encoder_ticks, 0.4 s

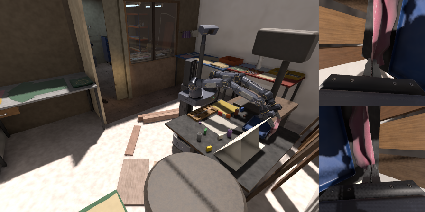R joints -12 77 -18 32 -13 33 -76, 829 -116 931, 66 1 -75, 75 1 66, 2. L joints -17 83 -22 26 -11 37 -69, 828 58 931, 66 0 -75, -75 -1 -66, 2. Torso joints 544. Base. Camera 989 -1538 1759, -64 58 -51, 67 74 0
1910,2927,1848,2416,1904,2424,1184,2,1852,2987,1795,2340,1917,2472,1265,2,544,0,0,2048

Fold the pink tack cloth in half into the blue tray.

1892,2891,1833,2546,1897,2356,1210,1,1824,2945,1782,2488,1909,2397,1295,0,544,0,0,2048
